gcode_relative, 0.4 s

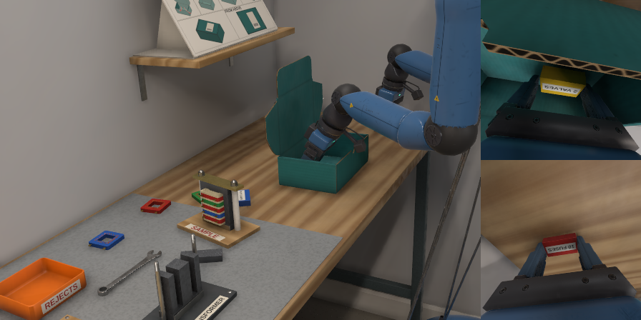R 410 -384 19, 21 -2 -98, 11 99 0, 58. L 473 55 27, 50 1 -86, -2 100 0, 81. Base. Camera -143 1323 595, 51 -78 -36, -85 -52 -7

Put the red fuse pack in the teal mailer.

T1 G91 G1 X4.3 Y20.7 Z46.8 A0.0 B-0.1 C0.4 S53.7
T2 G91 G1 X-0.9 Y2.0 Z57.3
